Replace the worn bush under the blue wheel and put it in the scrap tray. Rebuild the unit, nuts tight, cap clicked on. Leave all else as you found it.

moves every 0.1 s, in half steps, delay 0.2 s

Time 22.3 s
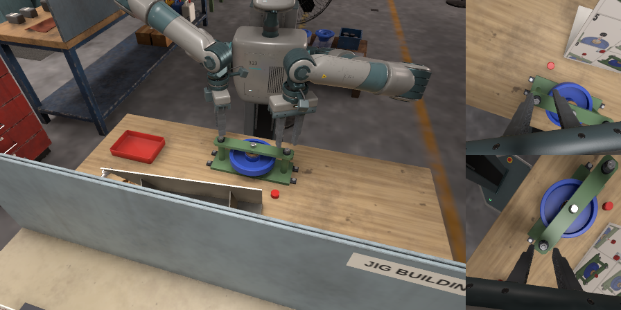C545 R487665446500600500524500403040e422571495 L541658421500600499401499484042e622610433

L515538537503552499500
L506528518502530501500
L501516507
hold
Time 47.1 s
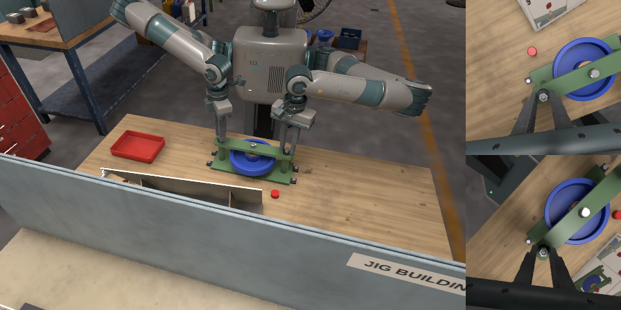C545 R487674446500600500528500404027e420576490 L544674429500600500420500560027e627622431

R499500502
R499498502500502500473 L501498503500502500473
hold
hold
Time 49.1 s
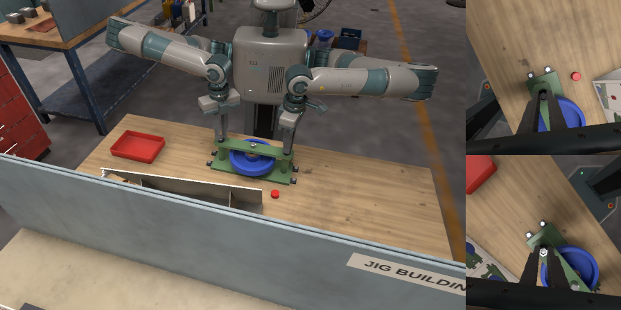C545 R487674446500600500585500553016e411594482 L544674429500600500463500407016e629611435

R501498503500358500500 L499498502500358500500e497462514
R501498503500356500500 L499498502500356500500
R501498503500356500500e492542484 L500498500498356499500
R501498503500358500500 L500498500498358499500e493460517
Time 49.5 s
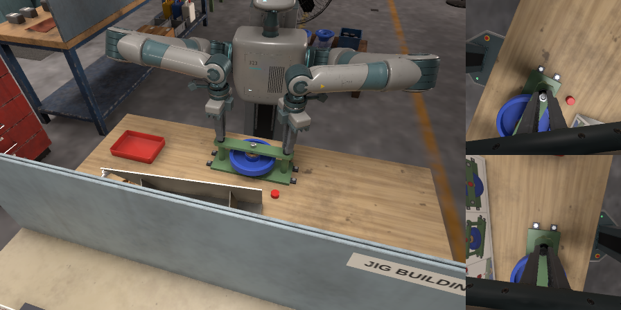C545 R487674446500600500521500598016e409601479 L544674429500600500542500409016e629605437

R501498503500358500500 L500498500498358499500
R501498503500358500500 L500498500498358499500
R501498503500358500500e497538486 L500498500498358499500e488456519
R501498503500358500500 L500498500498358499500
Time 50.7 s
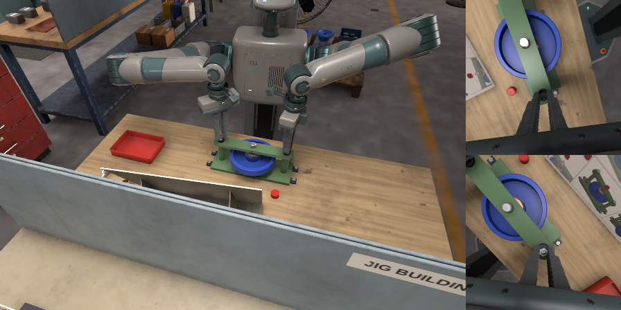C545 R487674446500600500412500452016e407619473 L544674429500600501541499591016e624584448

hold
R501498503500500500511 L500498500498500499511
hold
hold
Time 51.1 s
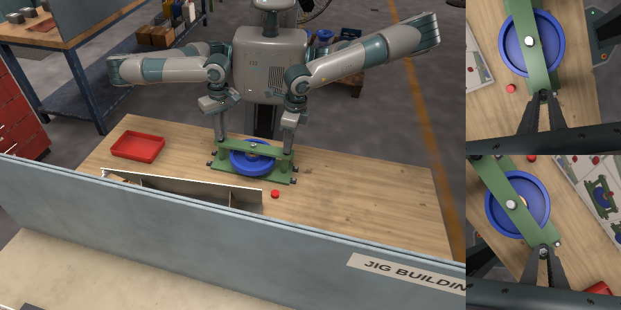C545 R487674446500600500415500448021e407620472 L544674429500600500537500593027e624583448

L501498503
L501498503500502500500
R499498502500530500500 L501498503500530500500
R499498502500574500500e499480508 L501498503500574500500
R499498502500616500500 L501498503500616500500
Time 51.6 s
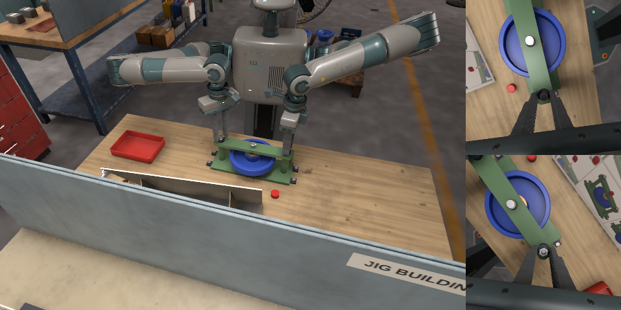C545 R487674446500600500415500448027e407620472 L544674429501600500537500593027e623582449

R501498503500638500500 L501500503500638500500e514550471
R501498503500644500500 L502500501500646500500
R501498503500646500500e504464512 L501500503500646500500
R501498503500648500500 L501498503501648498500
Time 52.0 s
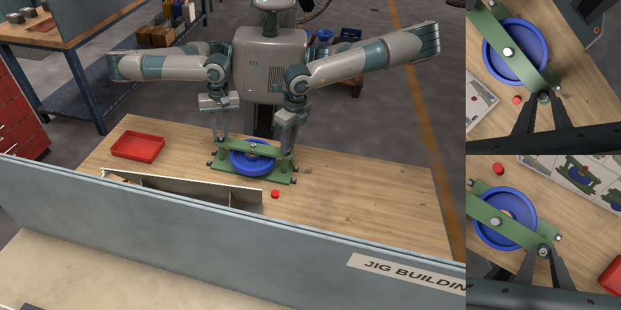C545 R487674446500600500400500497027e407616474 L544674429500600500578500562027e626588445

R501498503500648500500e505462513 L501498503501648498500e505546476
R501498503500648500500 L502498501500648500500
R501498503500648500500e505460515 L499498502502648501500
R501498503500648500500 L501500503500648500500
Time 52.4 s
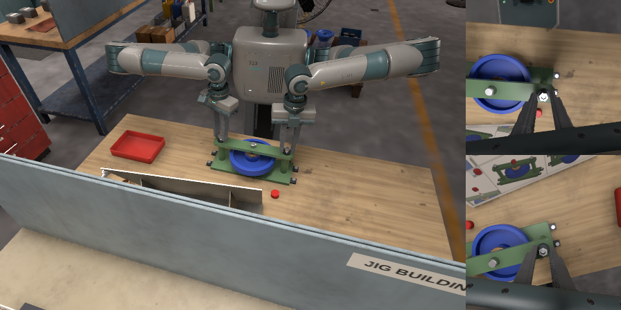C545 R487674446500600500438500579027e408608477 L544674429501600500596499473027e628598441

R500498500498648499500 L499500502500648500500e499538482
R500498500498648499500 L501500503500648500500
R499498502500648500500e508460516 L502498501500648500500
R501498503500648500500 L501498503500648500500
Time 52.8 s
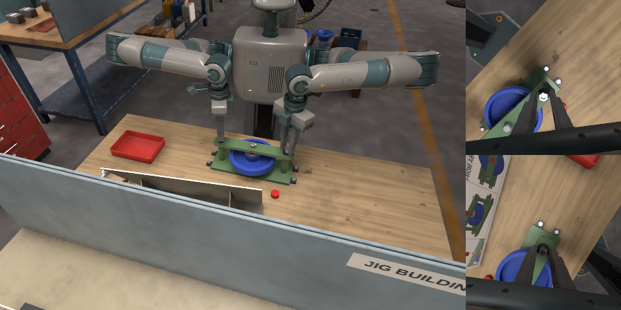C545 R487674446500600500507500600027e409603479 L544674429500600500554500416027e629603438

R501498503500648500500 L502498501500648500500
R501498503500648500500e515456517 L501498503500648500500e495538485
R501498503498648499500 L499498502500648500500
R499498502498648499500 L499498502500648500500
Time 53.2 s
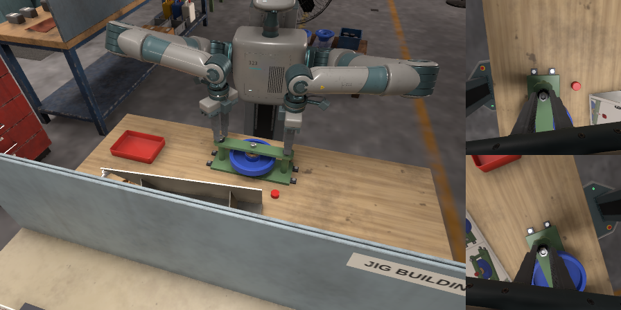C545 R487674446500600500579500562027e410596481 L544674429500600500473500404027e629610436

R501498503500648500500e521454517 L501500503500648500500e495536487
R499498502500648500500 L499500502500648500500
R500498500500648500500 L499500502500648500500
R501498503500648500500e533448520 L501500503500648500500e494534489
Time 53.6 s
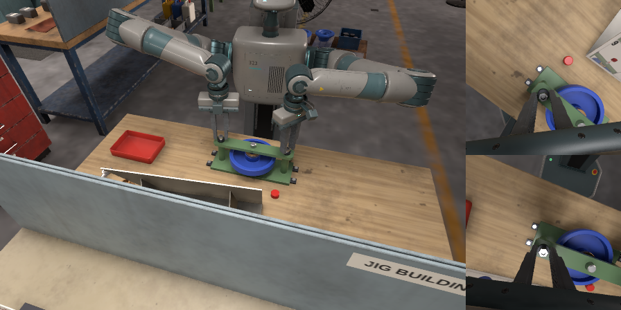C545 R487674446500600500599500483027e413589485 L544674429500600500411501455027e628616433

R501498503500648500500 L501498503500648500500
R501496503500634500500 L501498503500634500500
R501496503499612502500 L501498503500610500500
R499498502500576500500 L499498502500576500500
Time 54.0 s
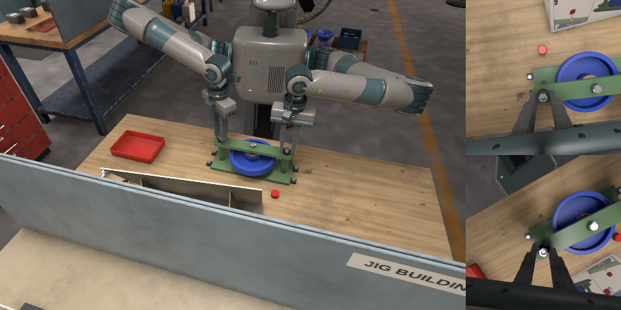C545 R487674446501600500553500415027e417580488 L544674429501600500407501536027e627621432

R499498502500542500500 L499498502500542500500e501506498
R499498502500518500500
R499498502500506500473 L499498502500506500473
hold
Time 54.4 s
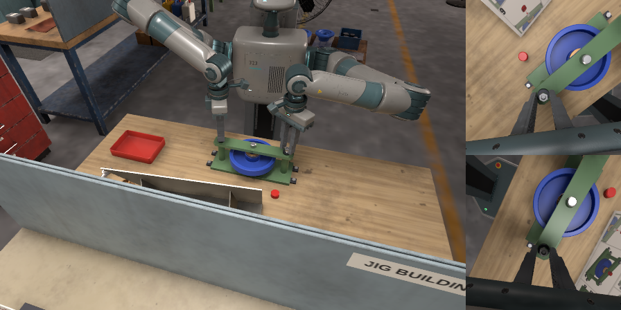C545 R487674446500600500505500400027e421575491 L544674429501600500437500577027e626624431

hold
hold
L501498503500498500500
R501498503500474500500 L501498503500472500500
R501498503500434500500 L501498503500430500500
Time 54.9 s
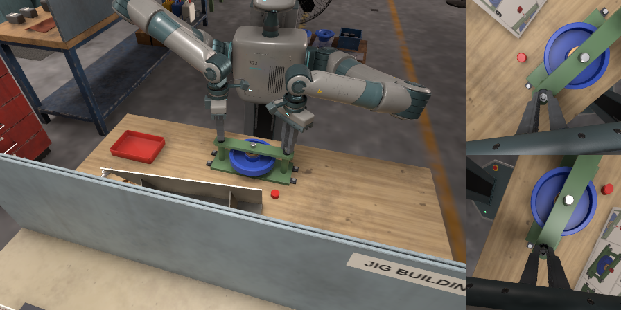C545 R487674446500600500502500400016e421574491 L544674429501600500439500579016e627624431

R501498503500398500500 L501498503500392500500
R501498503500380500500e472546478 L501498503498372499500e505474509
R501498503500372500500 L501498503498366499500
R501498503500370500500 L501498503498364499500
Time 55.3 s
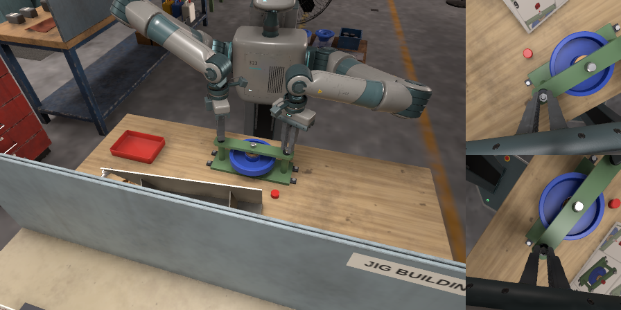C545 R487674446500600500530500405016e419578489 L544674429501600500418500557016e627622431

R501498503500370500500 L499498502498362499500e503466510
R501498503500370500500 L499498502498362499500
R501498503500370500500e481546479 L499498502498362499500
R501498503500370500500 L499498502498362499500
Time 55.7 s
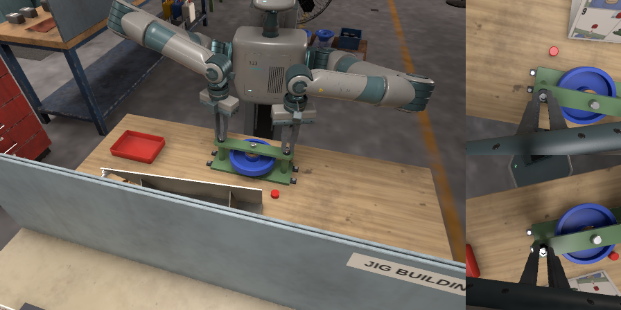C545 R487674446500600500586500449016e415585486 L544674429500600500401500485016e628618433

R501498503500370500500 L499498502498362499500e501472509
R501498503501370498500 L499498502500362500500
R501498503501370498500e486540481 L499498502500362500500e499464513
R501498503500370500500 L499498502498362499500
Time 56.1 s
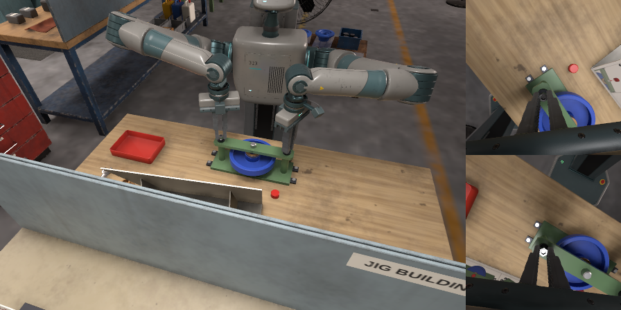C545 R487674446500600500598500520016e411592483 L544674429501600500441500419016e628612435

R501498503500370500500 L499498502498362499500
R501498503500370500500e492540484 L499498502498362499500e497466514
R501498503500370500500 L499498502498362499500
R501498503500370500500 L500498500498362499500e496462516
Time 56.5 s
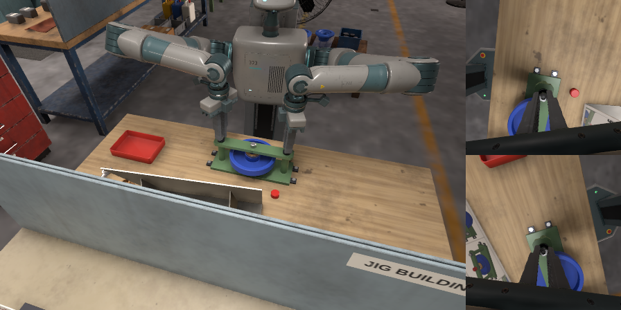C545 R487674446500600500560500580016e409599480 L544674429501600500515500401016e629606437

R501498503500370500500 L500498500498362499500
R501498503500370500500e495536485 L500498500498362499500
R501498503500370500500 L500498500498362499500e491460518
R501498503500370500500 L500498500498362499500
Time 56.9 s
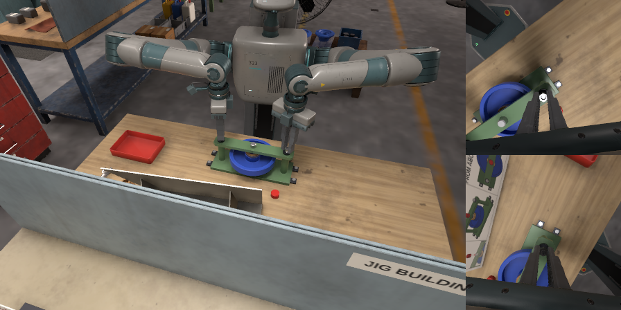C545 R487674446500600500481500598016e408606477 L544674430501600500585500448016e628599440

R501498503500370500500 L500498500498362499500
R501498503500370500500e499534487 L500498500498362499500e487456521
R501498503500370500500 L500498500498362499500
R501498503500370500500 L500498500498362499500
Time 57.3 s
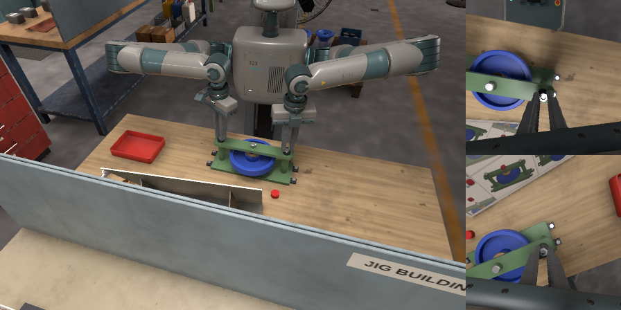C545 R487673446500600500426500567016e407611476 L544674430500600501599500514016e627594443

R501498503500370500500e502532486 L500498500498362499500e480452527
R499500502500370500500 L500498500498362499500
R499498502500396500500 L502496501498388499500
R499494502500436500500 L502494501
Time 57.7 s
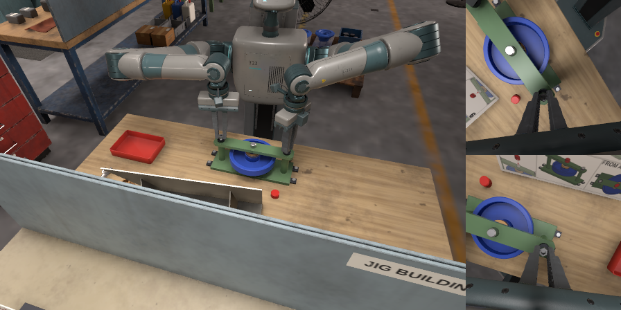C545 R487673446501600500400501500016e407616474 L544674429500600501561499579016e625586446

L502492501500470500500
R501494503499490502500
hold
hold
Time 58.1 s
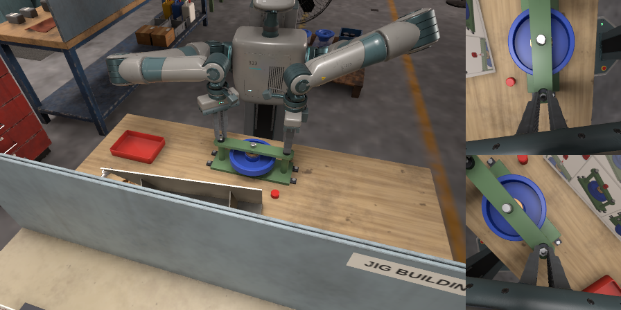C545 R487673446501600500410501456016e407619473 L544673429501600500517500599016e623581450

hold
R500478500500504500500 L501478503498502499500
R498460495500510500500 L507460499498508499500
R486446466500528500500e506468507 L535446484499526502500
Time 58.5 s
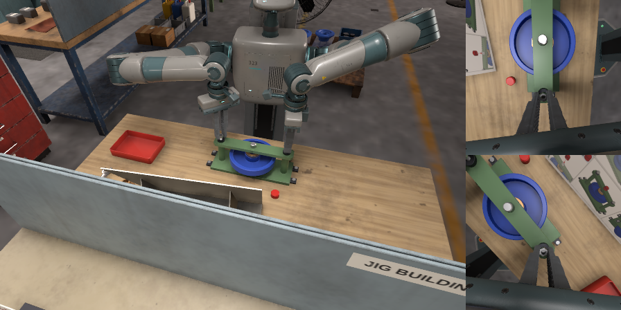C545 R487673446500600500411500455016e407619473 L544673429500600501515499599016e623581450

R473450435500550500500 L568448467500546500500
R462478404500572500500 L595476453500566500500e587544503
R459514394500586500500 L606514446500580500500e590562496
R463560407499596502500 L593560452500588500500e578578484
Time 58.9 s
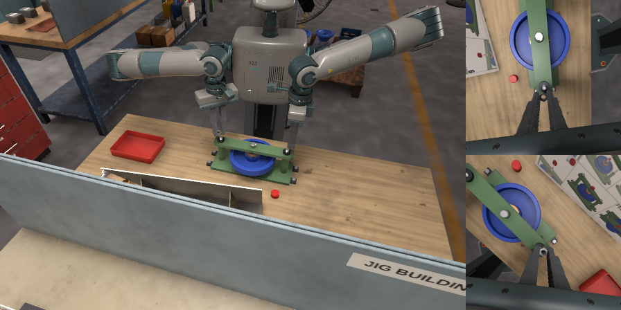C545 R485666442500600500406500466016e408615474 L548666427500600500527500596016e628581452

R471596430497600501500 L571594464501592498500e558586474
R481622457497600501500 L543620481499592497500e536588465
R489630478497596501500 L523630492498588499500e518586462
R494626493497584501500 L510624497498578499500
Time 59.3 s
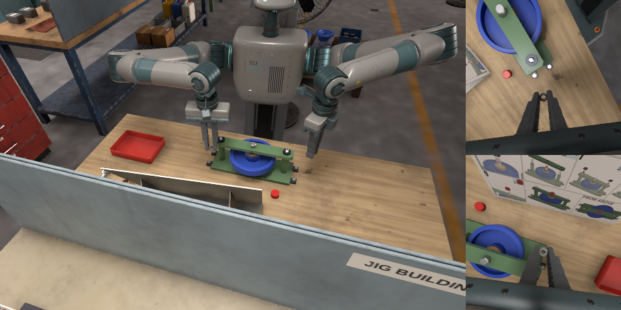C545 R479672426500600501401500517016e409617472 L564672419499600500568500574016e642592451

R498612499498568499500 L504612502500564500500
R499590502498548499500 L501590503500544500500
R500570504500532500500 L501568503500528500500
R501548503 L501548503
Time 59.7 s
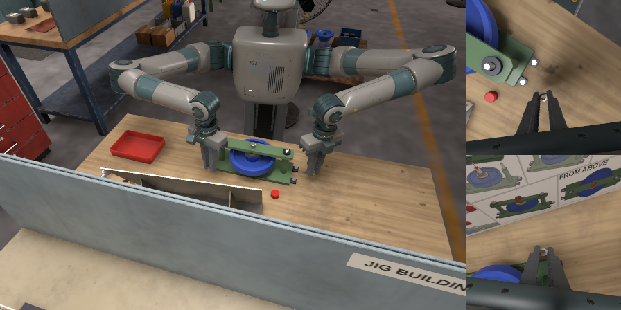C545 R477693423500600500421500562016e407626471 L567693417500600500593500536016e645605445

R501534503 L501534503
L499520502
hold
R499502502
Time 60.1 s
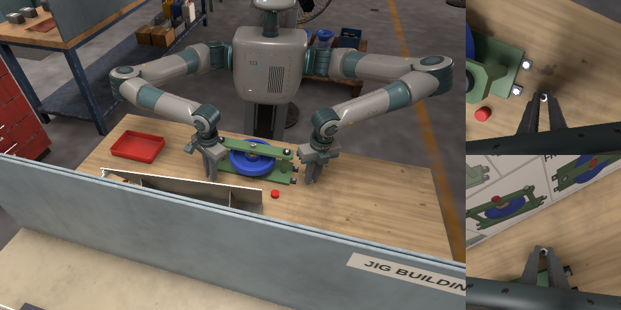C545 R478703423500600500431500572016e407631470 L567703418501600500597499524016e644611442

hold
hold
R499500502500500500524 L499498502500502500524
hold
hold
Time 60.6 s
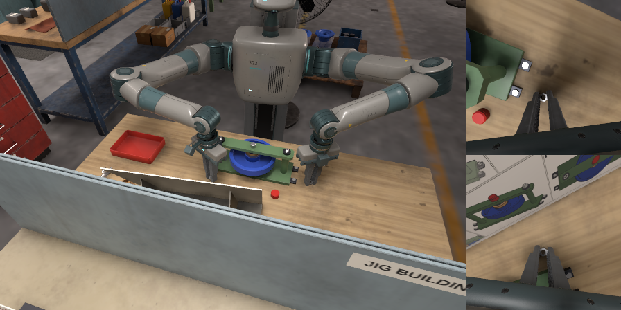C545 R478704423500600500431500572016e407632470 L567704418500600500597500524016e644612442

hold
R501488503 L501486503
R501470503 L501468503e501482507
R494446510500500500505 L501438503499514502506e503470514
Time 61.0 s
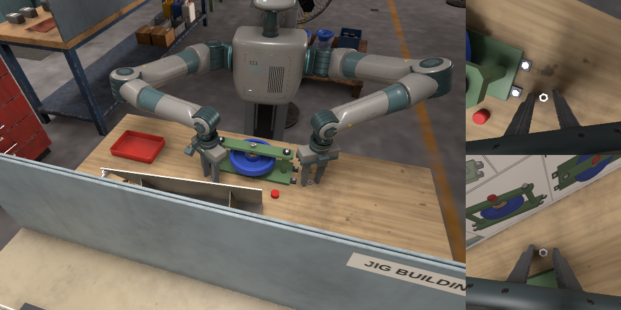C545 R477704423500600500431500572040e407632470 L567704418501600500597499523040e644612442

R484420524500502500500 L501404503500536500500
R470406546500504500505 L497376503500562500512
R459402563e458448554 L489362506500582500500
R446408579500504500505 L473364513500594500505
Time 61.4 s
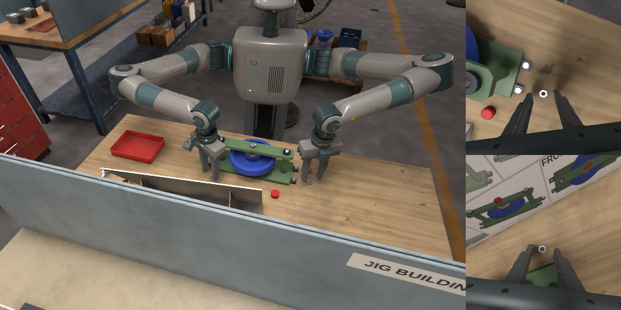C545 R477698424500600500431500572045e406629471 L567696418500600500599500516046e645608444

R440416588500506500500 L452374521500602500500e461456501
R436422593502506501505 L429396531501606498505e440460488
R435428594503506499500 L408420540501608498500e421468476
R434430596503506499500 L392446546500608500506e408482466
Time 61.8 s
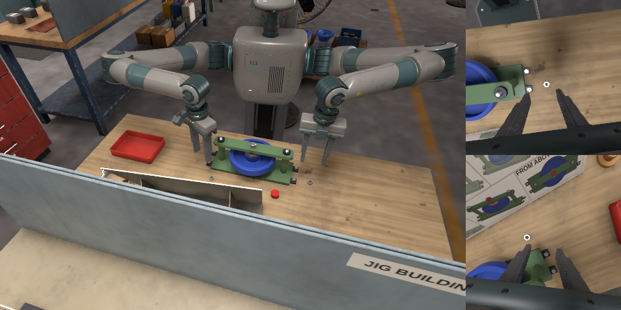C545 R469682435500600499433501574055e397620482 L564675419500600500595500468057e644601447

R435430594 L384468550500608500500e399490463
R440436588502504501500 L379482552500608500500e390498461
R449444576 L374488554500608500500e383504463
R462456560502502501500 L371498555499604502500e379512463
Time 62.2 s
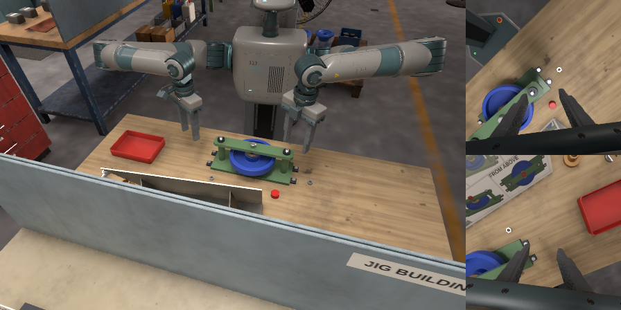C545 R458671450501600499435501576060e388616497 L547664425500600500559500419068e630596443

R474468543502502501500 L371512555499598502500e376518466
R484480528 L390534548499584502503e392530468
L421560535502566501500e419544471
R500494506 L457572521502544501500
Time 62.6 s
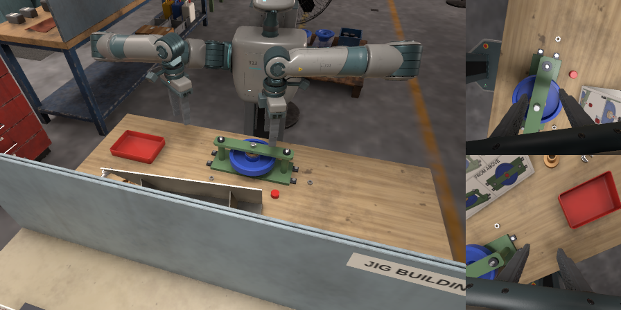C545 R450663461501600499437501577060e382615509 L523664435501600500497500400068e606597435

L483570510
L496558505499510502500
L501544503
L501530503
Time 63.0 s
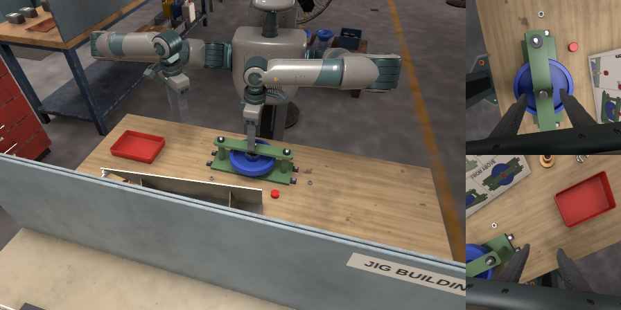C545 R449662462500600500437500577060e382615509 L516673438501600500473501404071e600603432

hold
L502506501499500502460
L502500501500500500460
L502498501500500500460
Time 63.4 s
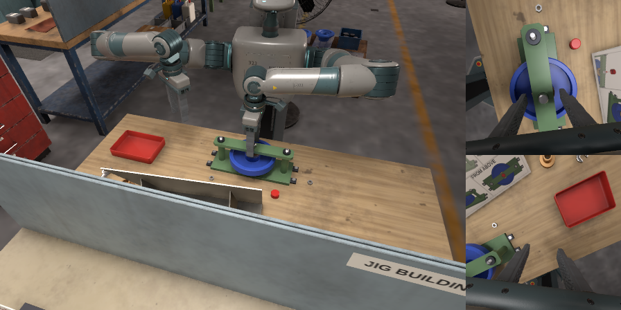C545 R449662462500600500437500577060e382615509 L515680438500600500471500404071e600607431

L501498503500500500490
L501498503500500500490
L501498503500500500490
hold
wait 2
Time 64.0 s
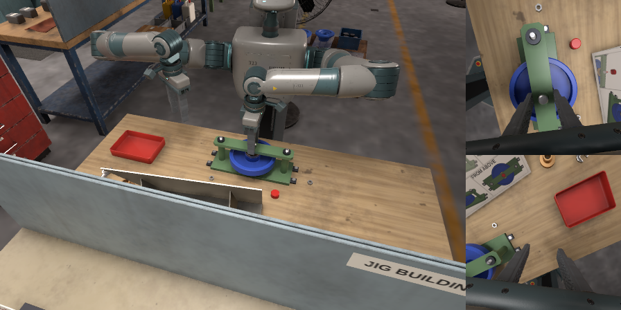C545 R450662462500600500437500577060e382615509 L515680438500600500472500404044e600607431

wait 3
R504496502
hold
hold
L502482501
L502464501
L502444501
L506426502e507460516
L526416506497502501500
R503498503 L551412512499506502500
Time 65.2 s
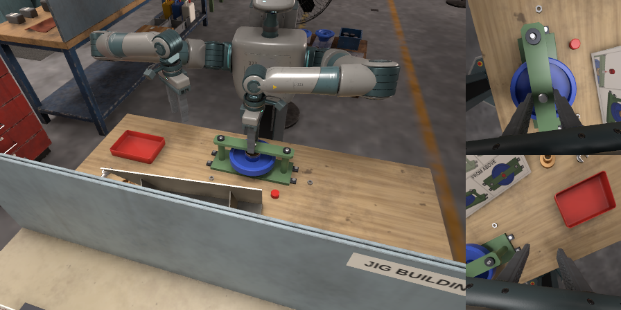C545 R449662462500600500437500577060e382615509 L515677438501600501471501404044e600606431

L587422519499510502500
L616444524500514500500
L634470527500516500500e625504523
L639488529500518500500e631514528
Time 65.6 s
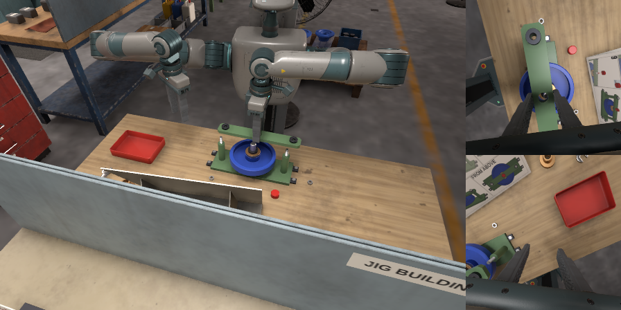C545 R449662462500600500437500577060e382615509 L521665439500600500469500405044e607599435

L641498530500518500500e632524532
L641504530501520498500e634532538
L639516529501520498500e632542541
L633534529501520498500e627552544
